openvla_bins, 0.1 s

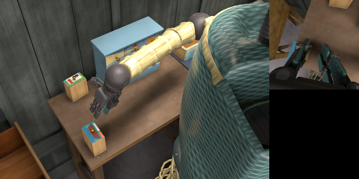R -140 81 1169, -36 54 76, 74 -32 58, 33. Camera 1899, 0 -66 -75

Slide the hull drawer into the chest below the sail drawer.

122 138 116 118 142 121 75
